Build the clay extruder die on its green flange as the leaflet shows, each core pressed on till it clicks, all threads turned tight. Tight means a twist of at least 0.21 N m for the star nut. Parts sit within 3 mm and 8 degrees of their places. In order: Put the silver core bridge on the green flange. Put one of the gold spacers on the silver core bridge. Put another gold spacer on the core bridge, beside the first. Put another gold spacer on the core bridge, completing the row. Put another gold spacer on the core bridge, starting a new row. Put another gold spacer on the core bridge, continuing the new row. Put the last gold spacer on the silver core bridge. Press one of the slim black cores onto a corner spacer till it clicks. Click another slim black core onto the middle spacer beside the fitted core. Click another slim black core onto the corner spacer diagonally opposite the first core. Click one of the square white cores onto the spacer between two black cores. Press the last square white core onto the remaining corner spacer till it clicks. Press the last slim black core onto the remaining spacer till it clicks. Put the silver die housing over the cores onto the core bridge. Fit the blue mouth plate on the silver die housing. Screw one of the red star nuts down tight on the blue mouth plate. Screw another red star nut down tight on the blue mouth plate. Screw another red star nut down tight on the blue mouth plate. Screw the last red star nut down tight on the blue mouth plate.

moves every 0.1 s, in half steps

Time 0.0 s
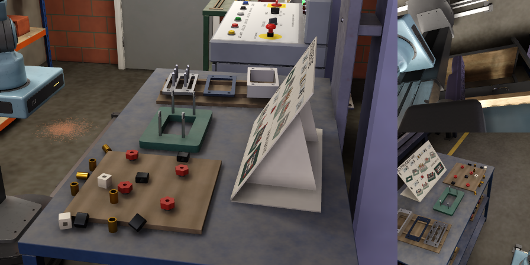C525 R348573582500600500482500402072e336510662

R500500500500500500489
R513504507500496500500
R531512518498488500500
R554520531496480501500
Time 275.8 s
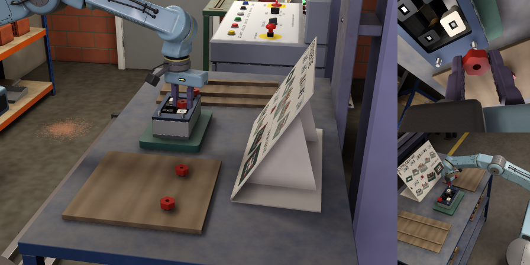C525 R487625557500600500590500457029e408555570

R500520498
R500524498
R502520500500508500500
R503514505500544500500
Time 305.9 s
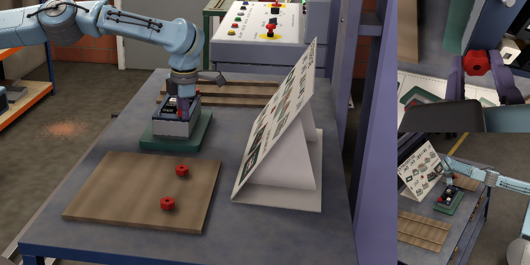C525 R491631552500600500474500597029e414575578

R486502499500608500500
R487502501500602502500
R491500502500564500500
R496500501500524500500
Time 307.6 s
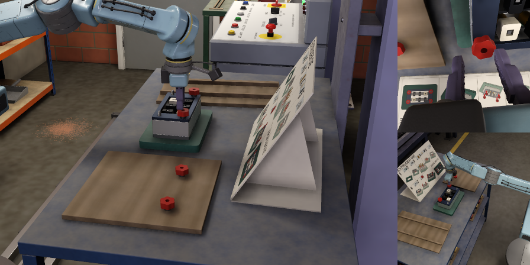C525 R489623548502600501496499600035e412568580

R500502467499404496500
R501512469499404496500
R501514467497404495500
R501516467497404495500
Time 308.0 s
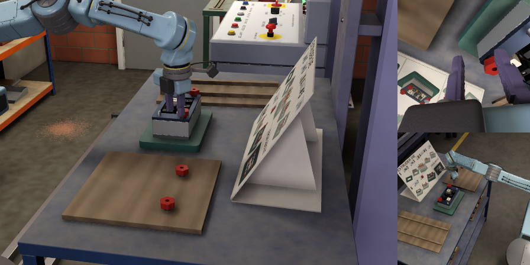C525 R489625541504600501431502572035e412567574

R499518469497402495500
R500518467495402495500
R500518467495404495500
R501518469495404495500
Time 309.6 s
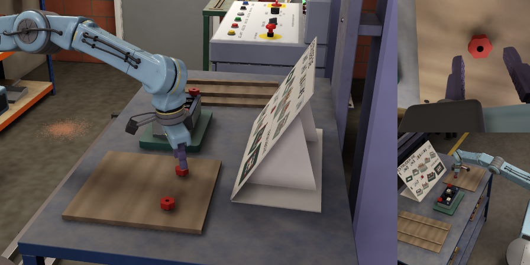C525 R488641515513599505531501405045e409574547

hold
hold
hold
hold
R503506497504490491500
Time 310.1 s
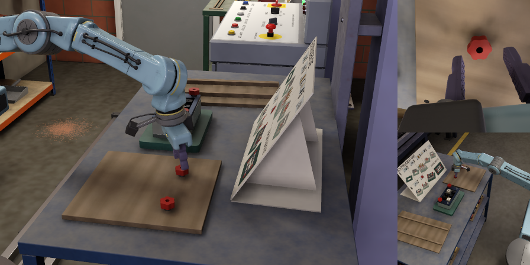C525 R489641515514599505533500406045e409574546

R503514495507480481492
R501528494506484483500
R502534500502492490500
R500526498501496496500
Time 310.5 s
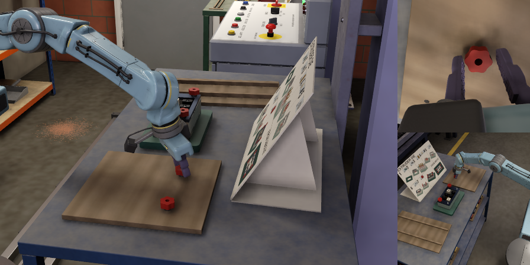C525 R489647514523597511543500409037e407572544

R501508496500498498463
R501500494
hold
hold
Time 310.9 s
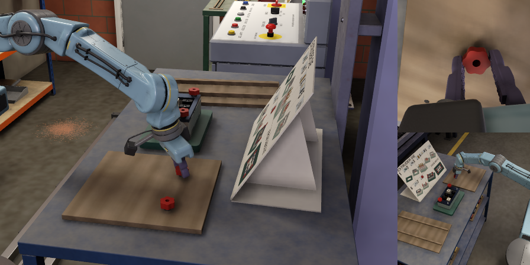C525 R489647513524597511543500410029e407573543

hold
hold
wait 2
R500496502
R499478506500496500500
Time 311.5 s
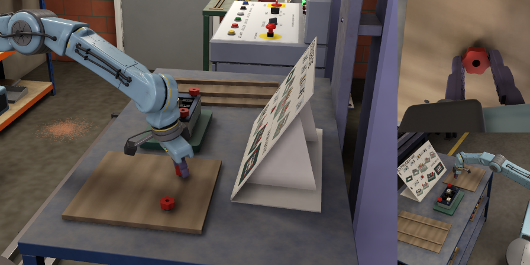C525 R489647513523597511543500410029e407572543

R494460515498486501500
R482452541495460505500
R471450569494434507500
R466450584495420505500
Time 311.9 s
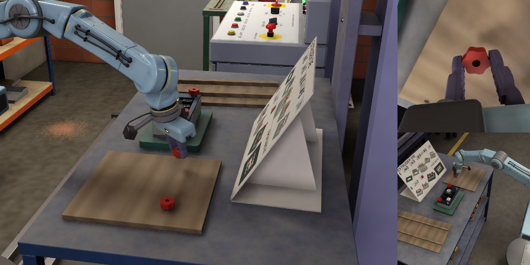C525 R486637522517598514567499425029e406562547

R462452590497412505500
R460456591499410506500e488446534
R461456589503410505500e486452532
R462460590508412502500e486458525
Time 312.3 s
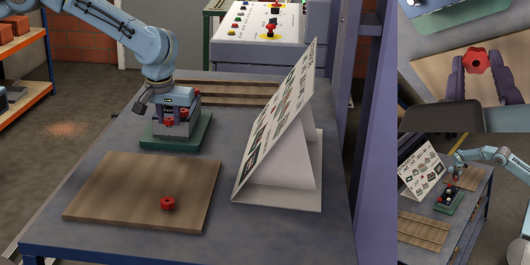C525 R478627542503598520598501482029e403549554

R464468584508416500500
R472488565508436500500
R482504543506458501500
R491510521504480501500
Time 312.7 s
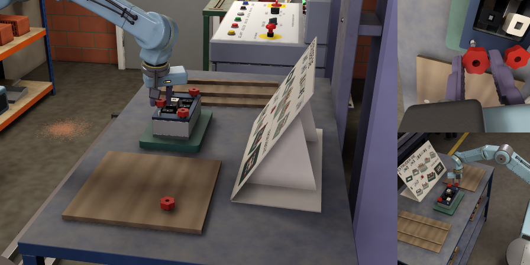C525 R472624556492597524595500531029e401544557

R496504507502494500500
hold
hold
hold
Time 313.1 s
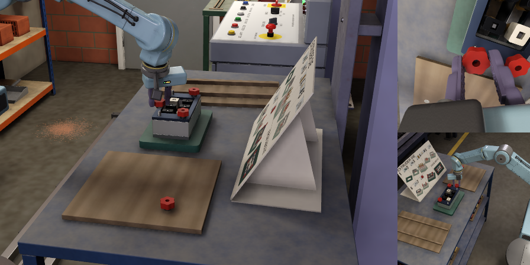C525 R471624557491597524594500533029e401544557

R502510500502500499500
R501520502
R502524500502500500500
R500520500
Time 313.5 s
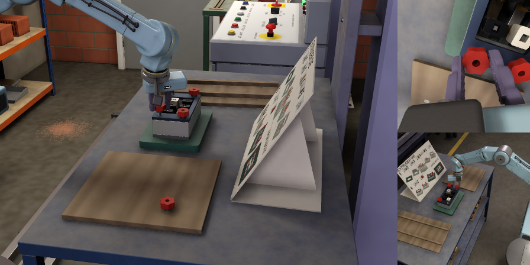C525 R472628557492596526594499533029e402546556

R500514500
R501506502
hold
hold
R500502500500500500510
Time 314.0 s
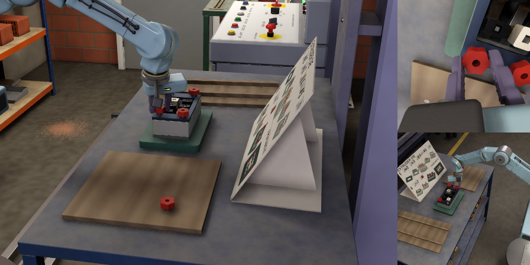C525 R471629557491596525594500533029e402546556

R498500500498500500508
R496502499487500495500
R496502499474500490500
R498502500466500488500
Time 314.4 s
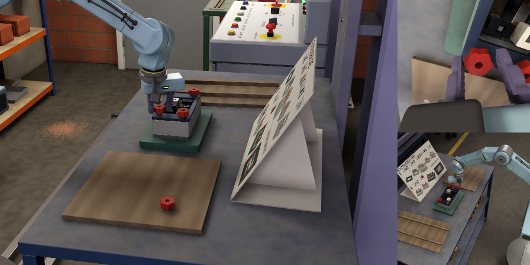C525 R471629557496599513594500533037e401543560

R500502498468500488500
R504500499479500491500
R506500501493508496463
R503500507498548500500
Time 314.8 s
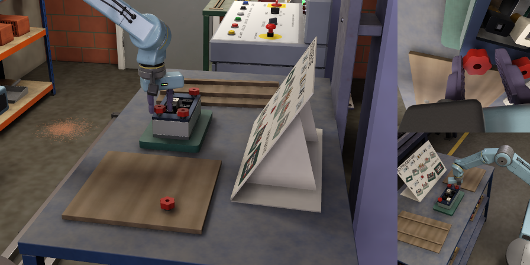C525 R471630557500600500596500527033e400539567

R501502513500590500500
R502500517500610500500
R504500517502612500500e507510549
R508502516502616500500
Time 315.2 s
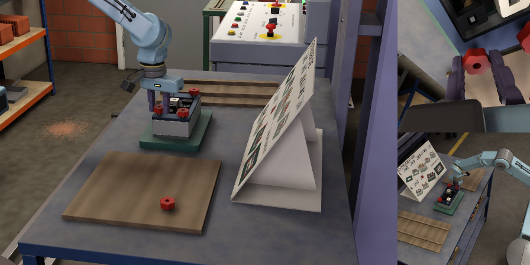C525 R472630559500600500586500449029e401540575

R511502515500618500500
R514502511502618500500
R516502510502620500500
R517502506502620500500
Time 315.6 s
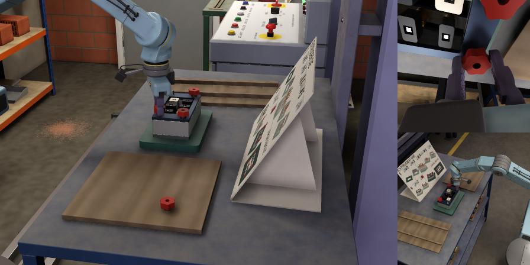C525 R474630561500600500514499401029e403544584

R518502502502620500500e515534534
R517502498502620500500e517538533
R515502495502618500500
R514502491502618500500
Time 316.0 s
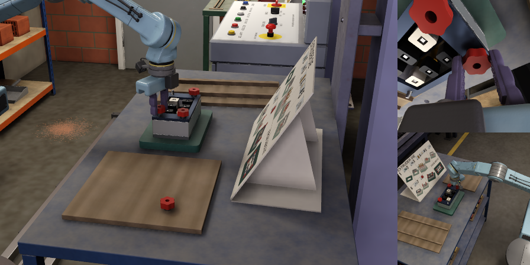C525 R477630561500600500432500427029e406551591

R513502489502620500500
R509502486500620500500
R506502485500620500500
R502502484500618500500e508532516
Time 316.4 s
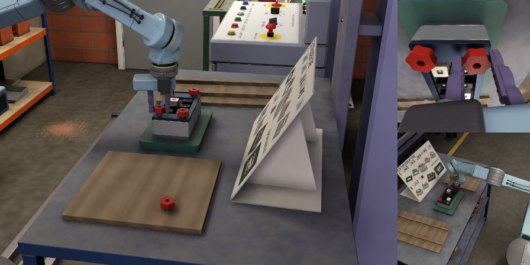C525 R479630558500600500400500507029e408557594

R497502485500620500500e508532520
R495502486502620500500e506530518
R491502488502618500500e506530520
R488502491500618500500
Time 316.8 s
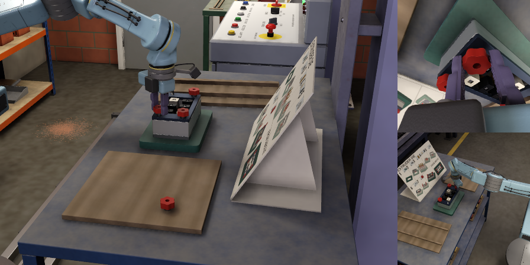C525 R477630555500600500443500582029e409564598

R487502493500620502500
R484502496501620502500
R485502501502614500500
R489502502500578500500
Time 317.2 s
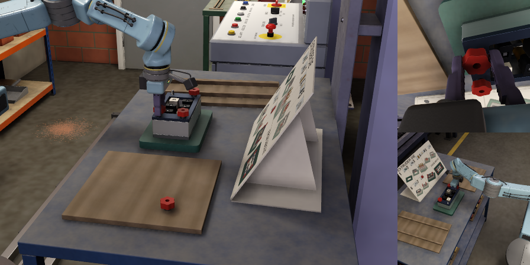C525 R474630554500600500525500597029e409569604

R496502501500530500500
hold
R500502502
R500502502500500500510
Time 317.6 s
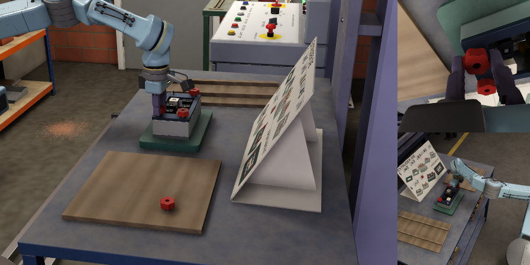C525 R474630554500600500531500595029e409570604

R498502500500500500508
R499502498500496500500
R505500495500460500500e503496488
R512500494500416500500
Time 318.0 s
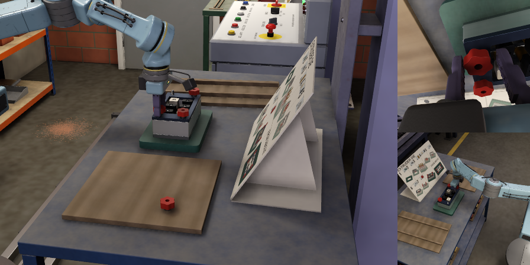C525 R475630554500600500510500599037e409570604

R515500497500392500500
R516498504500388500500
R517500508500388500500
R516500512500386498500e499480479
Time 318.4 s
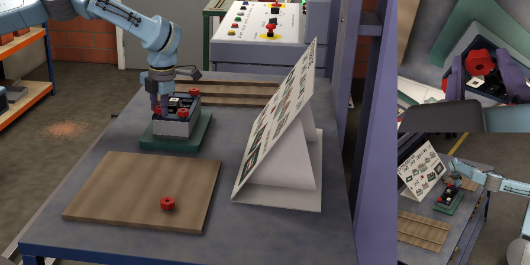C525 R478630555500600500432500574037e409564597

R511498513500388498500e497480485
R507498516500386500500e495478485
R505498515500388500500
R500500518500388500500
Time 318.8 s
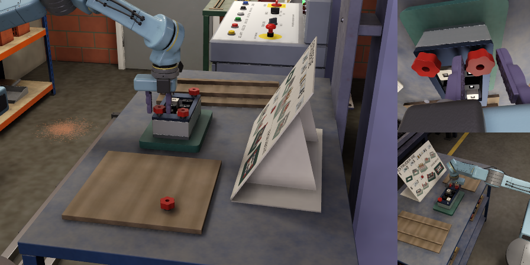C525 R480630558500600500400500497037e408559594

R498500518498388500500
R492500517498386500500
R489500514500386500500
R487498511500388500500e488470489
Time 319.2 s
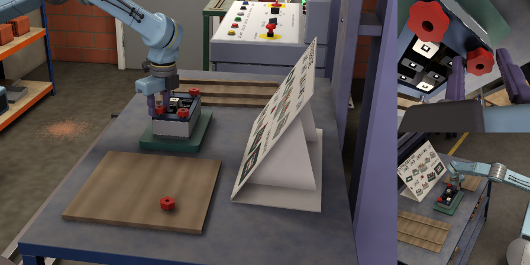C525 R478630561500600500437500423037e406552591

R486500509500388500500
R484500508500386500500
R481498502500388500500
R482498498500388500500
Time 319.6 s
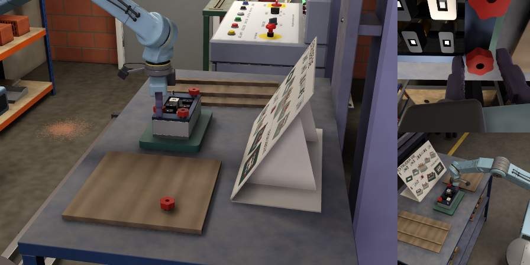C525 R474630562500600500517500401037e404545586

R483500494500386500500
R484500490500386498500e489476467
R489500487500388498500
R491500488500392500500
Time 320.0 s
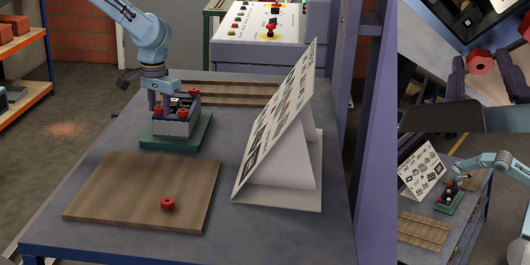C525 R471630560500600500585500448037e401540578

R497500487500426500500
R503498495500472500463
R507500504500532500500
R508502510500584500500
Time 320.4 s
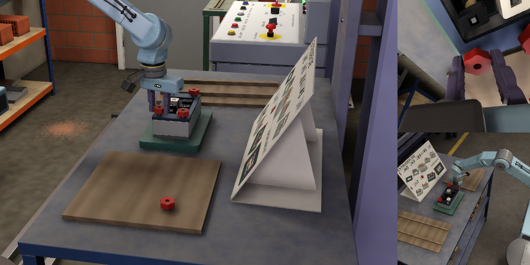C525 R472630560500600500588500452030e401540575

R510502511500612500500
R512502509500620500500
R515502508500620500500e510524545
R516502504500620500500e512530544
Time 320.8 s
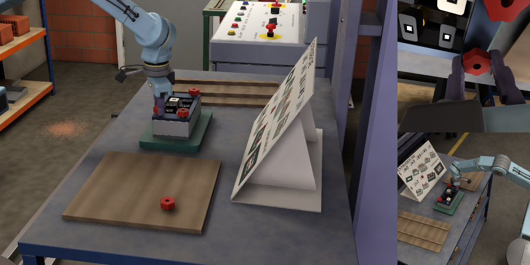C525 R474630561500600500517500401029e403544584

R516502502500620500500e514532536
R515502497500618500500e516534528
R514502493500620500500e514536528
R512502491502618500500
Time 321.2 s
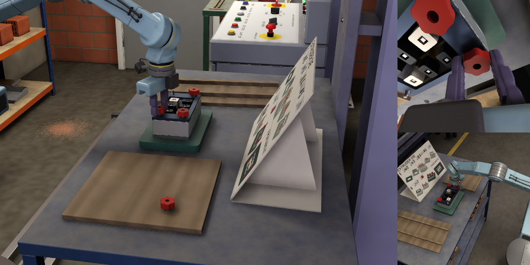C525 R477630561501600500434500425029e406551591

R511502488501620502500
R508502485502620500500
R504502484500618500500
R500502484500618502500
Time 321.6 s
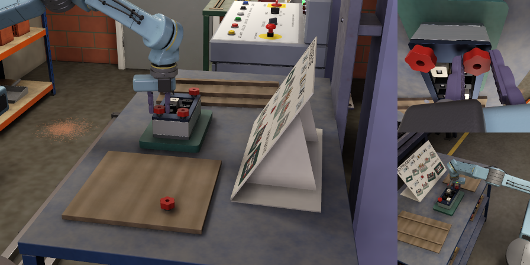C525 R479630558500600500400500504029e408557594

R497502485500620500500e508532520
R493502486500620500500e507532524
R491502488501620502500e504530519
R488502489501620502500e504530519
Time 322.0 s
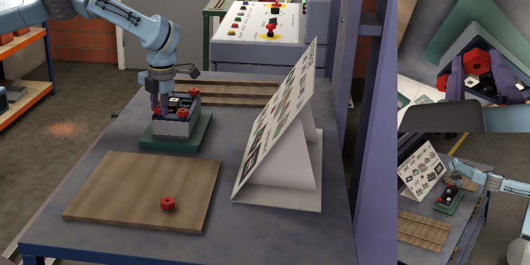C525 R477630555500600500442500581029e409564598

R487502493500618502500
R484502496500620500500
R484504498502620500500
R485504503502618500500
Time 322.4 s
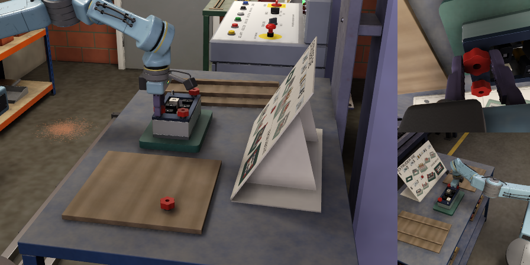C525 R474630554500600500527500596029e409569604

R486502505501618502500e500542527
R488502507501614502500
R492502506500582500500
R497502503500538500500
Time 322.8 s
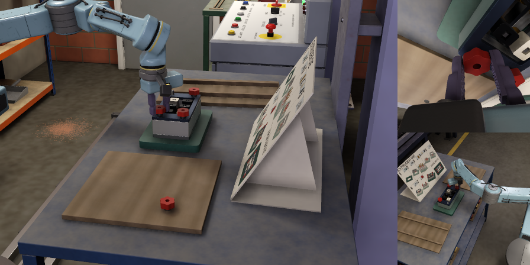C525 R472630556500600500583500556029e409577609

hold
hold
R498502500500500500510
R499502498500492500508
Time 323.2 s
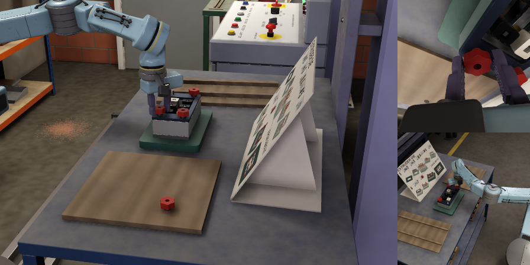C525 R472630556500600500583500555037e409577609

R502502492500452500500
R507500487498410500500
R511498488498390500500
R516498493500384500500e503470470
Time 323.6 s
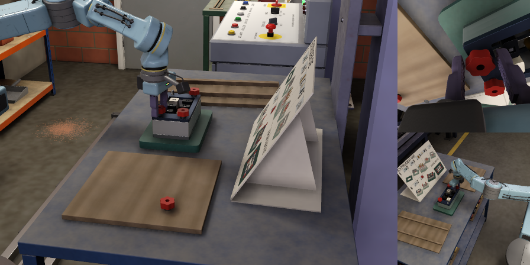C525 R474630554500600500531500595038e409572605

R519500496500382498500e503474470
R518500500500384498500e503474470
R517498506500384500500
R516500510500384500500
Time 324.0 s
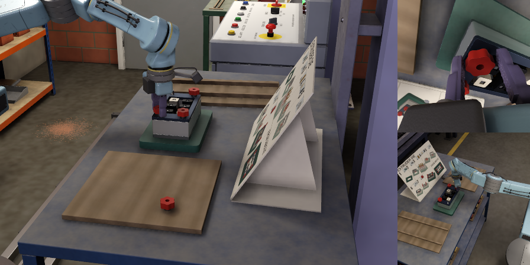C525 R477630554500600500446500584038e409566599

R514500511500382500500
R511498515500384500500
R506498518500384500500e497480487
R504500517500382500500
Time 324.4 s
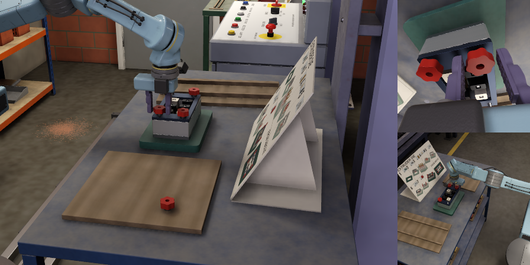C525 R479630557500600500401500511038e409560595

R500500518500382500500
R496498518500384498500
R490500516500384498500
R486500515498384500500
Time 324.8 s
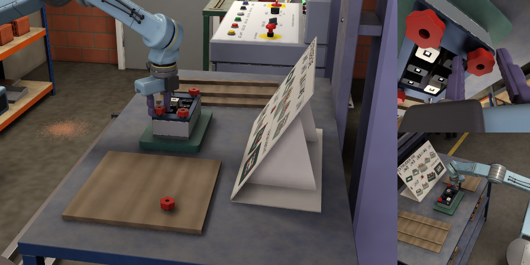C525 R478630561500600500428501430038e407553591

R485500511498384500500e488470489
R484498508500384500500e487470485
R483500504500384500500
R482500498500382500500
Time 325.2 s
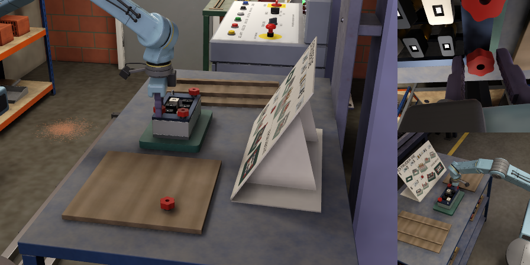C525 R475630562500600500509500400038e404547587

R482500496500384500500
R483498492500384498500
R484498488499382498500
R487498485498384500500e490482463
